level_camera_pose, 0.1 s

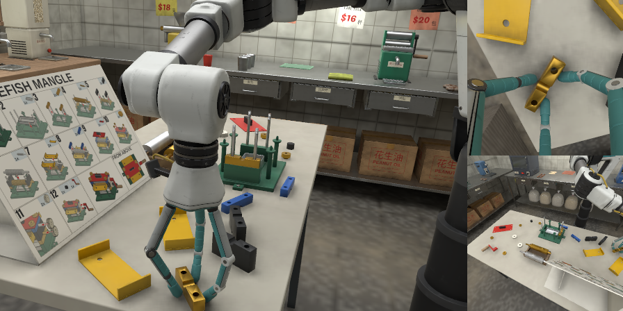R -39 400 521, 0 100 -1, 91 0 41, 37, tips 0 -20 200, 24 14 199, -23 14 200. Base. Camera 413, 2 34 94, 100 -6 0
R490600380500600499591500541037t500500500i500500500m500500500 B500500500

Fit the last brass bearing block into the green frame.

R490600380500600499591500541017t500515498i499500500m501500500
